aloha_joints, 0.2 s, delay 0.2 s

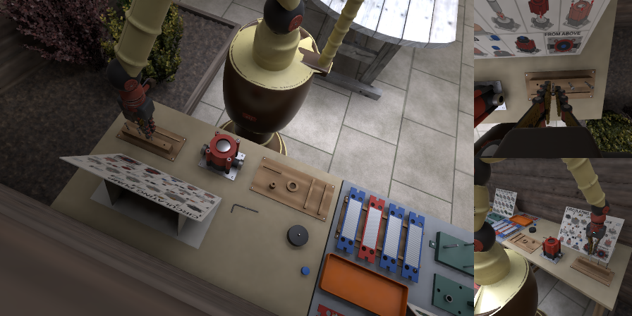R joints 32 15 35 95 0 35 -32, 485 -287 926, 0 -1 -100, 0 -100 1, 9. Torso joints 260. Base. Camera 827 124 1756, -41 -9 -91, -39 92 8
[0.562, 0.265, 0.606, 1.651, -0.007, 0.608, -0.559, 0.06, 0.260, 0.000, 0.000, 0.000]

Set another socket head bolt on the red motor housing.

[0.450, 0.102, 0.565, 1.754, -0.009, 0.713, -0.446, 0.00, 0.260, 0.000, 0.000, 0.000]
